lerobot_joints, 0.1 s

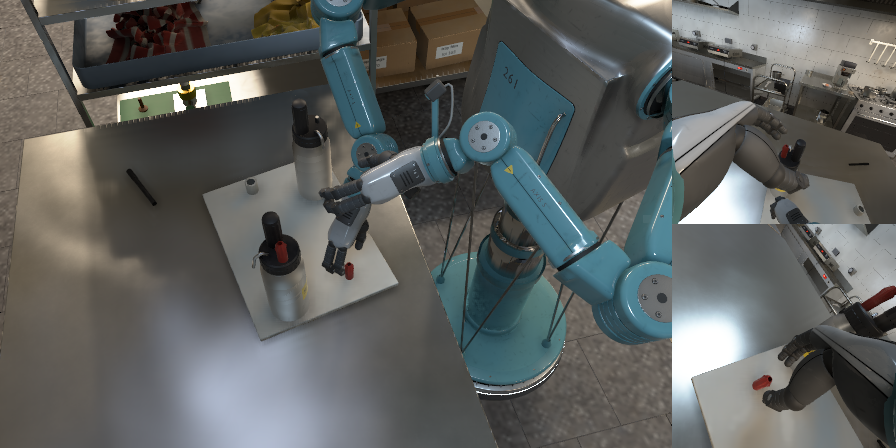R joints 90 14 -125 96 35 -45 92, 474 -9 915, 0 0 -100, 90 43 0, 52, tips 15 14 124, 23 80 125, 7 80 126. L joints 73 39 -66 127 32 -74 123, 494 34 1202, 29 -73 -62, -93 -36 0, 70, tips 15 -4 124, 21 -89 125, 4 -89 125. Torso joints 406. Base. Camera 758 554 1888, -25 -53 -81, -89 46 -3
{"right_j1.pos": 90.5, "right_j2.pos": 13.6, "right_j3.pos": -125.1, "right_j4.pos": 95.7, "right_j5.pos": 35.1, "right_j6.pos": -45.4, "right_j7.pos": 91.7, "right_grip.pos": 54, "right_thumb_x.pos": 15.2, "right_thumb_y.pos": 13.5, "right_thumb_z.pos": 124.0, "right_index_x.pos": 23.5, "right_index_y.pos": 80.3, "right_index_z.pos": 125.2, "right_middle_x.pos": 6.8, "right_middle_y.pos": 80.0, "right_middle_z.pos": 125.6, "left_j1.pos": 72.8, "left_j2.pos": 38.7, "left_j3.pos": -66.0, "left_j4.pos": 127.2, "left_j5.pos": 32.3, "left_j6.pos": -74.1, "left_j7.pos": 122.8, "left_grip.pos": 73, "left_thumb_x.pos": 14.9, "left_thumb_y.pos": -4.2, "left_thumb_z.pos": 124.3, "left_index_x.pos": 20.9, "left_index_y.pos": -89.2, "left_index_z.pos": 125.5, "left_middle_x.pos": 4.3, "left_middle_y.pos": -89.1, "left_middle_z.pos": 124.9, "t1.pos": 405.7, "forward.pos": 0.0, "left.pos": 0.0, "turn_left.pos": 0.0}

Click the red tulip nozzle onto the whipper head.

{"right_j1.pos": 90.2, "right_j2.pos": 13.6, "right_j3.pos": -125.1, "right_j4.pos": 95.6, "right_j5.pos": 34.8, "right_j6.pos": -45.4, "right_j7.pos": 91.9, "right_grip.pos": 52, "right_thumb_x.pos": 15.1, "right_thumb_y.pos": 15.6, "right_thumb_z.pos": 124.0, "right_index_x.pos": 23.5, "right_index_y.pos": 78.3, "right_index_z.pos": 125.2, "right_middle_x.pos": 6.8, "right_middle_y.pos": 78.1, "right_middle_z.pos": 125.1, "left_j1.pos": 72.8, "left_j2.pos": 38.7, "left_j3.pos": -66.0, "left_j4.pos": 127.2, "left_j5.pos": 32.3, "left_j6.pos": -74.0, "left_j7.pos": 122.8, "left_grip.pos": 73, "left_thumb_x.pos": 15.0, "left_thumb_y.pos": -4.4, "left_thumb_z.pos": 124.3, "left_index_x.pos": 20.8, "left_index_y.pos": -89.4, "left_index_z.pos": 125.5, "left_middle_x.pos": 4.4, "left_middle_y.pos": -89.3, "left_middle_z.pos": 125.0, "t1.pos": 405.5, "forward.pos": -0.1, "left.pos": -0.2, "turn_left.pos": 0.0}
